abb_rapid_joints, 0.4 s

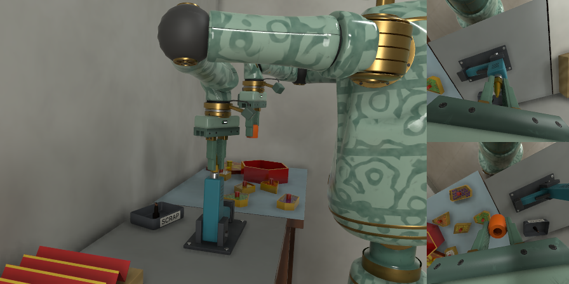R joints 97 33 -87 116 128 -113 120, 405 -107 1024, 0 0 -100, 0 100 0, 32. L joints 100 38 -103 118 115 -94 89, 402 137 963, 0 0 -100, 34 94 0, 17. Torso joints 340. Base. Camera 17 918 1140, 45 -88 -14, -89 -45 3
T_ROB_R: MoveAbsJ [96.7,33.2,-87.4,115.7,128.3,-113.1,119.6], vmax, fine, tool0;
T_ROB_R: g_MoveTo 32.5;
T_ROB_L: MoveAbsJ [100.1,37.8,-103.1,118.4,115.1,-94.4,89.4], vmax, fine, tool0;
T_ROB_L: g_MoveTo 17.4;
Set_torso [339.7];
Set_base [0.0,0.0,0.0];

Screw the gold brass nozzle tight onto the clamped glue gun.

T_ROB_R: g_MoveTo 22.5;
T_ROB_L: MoveAbsJ [94.9,38.6,-96.9,118.0,115.6,-100.3,42.7], vmax, fine, tool0;
T_ROB_L: g_MoveTo 0.4;
